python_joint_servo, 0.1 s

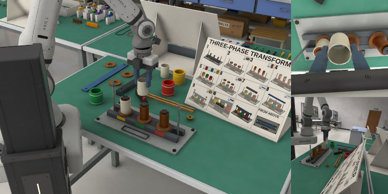R joints 74 14 127 1 40 -31, 171 -380 971, 1 0 -100, -68 -73 -1, 41. Torso joints 505. Base. Camera -971 -178 1620, 84 -16 -52, -18 -98 0
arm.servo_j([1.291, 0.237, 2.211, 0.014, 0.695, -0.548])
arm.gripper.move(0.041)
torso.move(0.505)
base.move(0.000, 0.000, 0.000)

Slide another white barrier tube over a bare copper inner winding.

arm.servo_j([1.401, 0.220, 2.256, 0.001, 0.670, -0.630])
arm.gripper.move(0.031)
